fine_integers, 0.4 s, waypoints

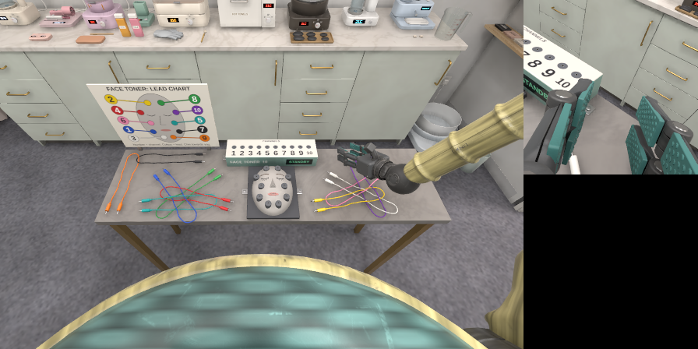R 719 -311 142, 82 38 -43, 42 -91 0, 44. Base. Camera 124 -1 808, 60 0 -80, 0 -100 0
71947,-31096,14201,-24198,-5282,-15243,4398,0,0,0

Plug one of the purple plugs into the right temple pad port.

77489,-40449,6375,-24984,-1507,-17765,4398,1,0,3
